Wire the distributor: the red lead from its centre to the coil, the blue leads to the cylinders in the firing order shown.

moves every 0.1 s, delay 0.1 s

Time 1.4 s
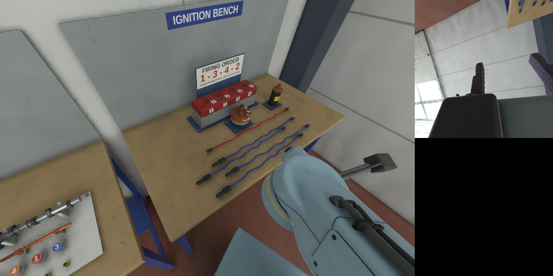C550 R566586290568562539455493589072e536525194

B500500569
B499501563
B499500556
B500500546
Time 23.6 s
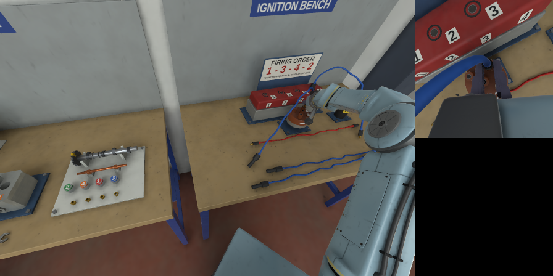C550 R619626410508567573600498491015e595558300

R500513500498500501500
R500515500
R500518500497500501500
R500521500
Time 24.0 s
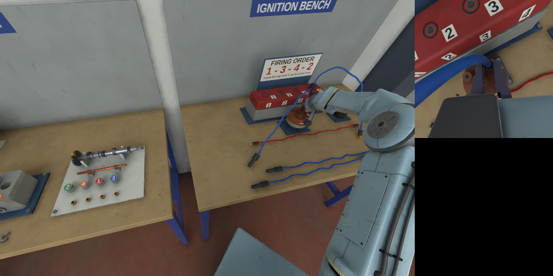C550 R619627410509567574600497491015e596559301

hold
hold
R500512500497500501500
R500506500498500501500
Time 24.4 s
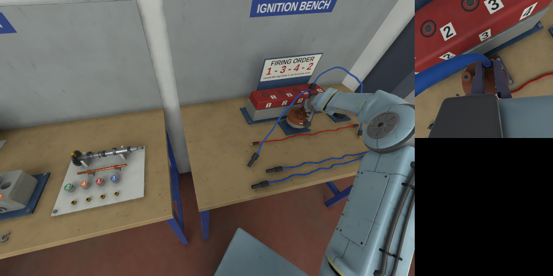C550 R619629410509567574600497491015e596560301

R500502500
R500498500499500500500
hold
hold
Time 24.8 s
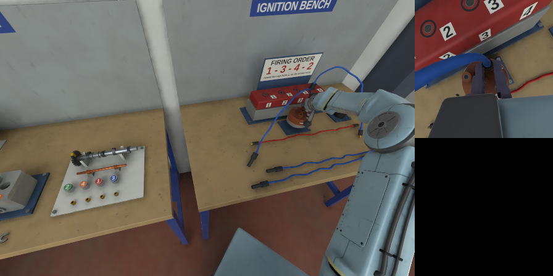C550 R619628410508567574600498491015e596559300

hold
R500498499500500500510
R500498499500500500509
hold
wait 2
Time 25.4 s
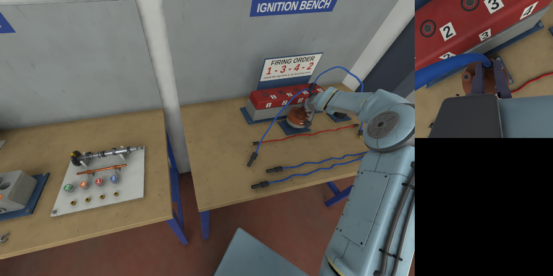C550 R619628410508568573600498491015e595560300

hold
hold
hold
hold
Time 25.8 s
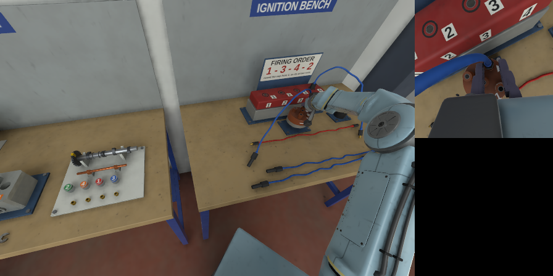C550 R619628410508567573600498491024e595559300

R499502500
R498503500
hold
hold
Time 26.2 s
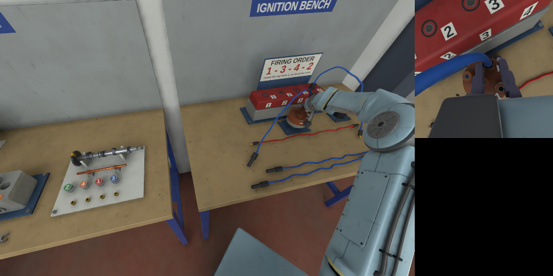C550 R618628409508567573600498491024e595559301

hold
R499496492
R498492482
R496488467
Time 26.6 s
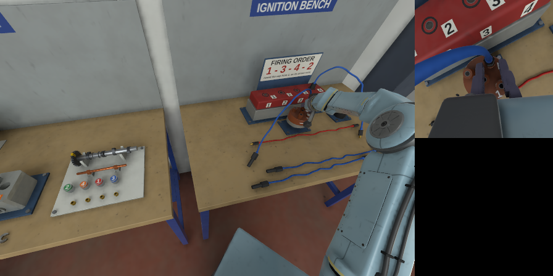C550 R618627407508568573600498491024e595558299

R495489456500501500512
R493491448499503502500
R490497447497505505500
R483503449493510509500
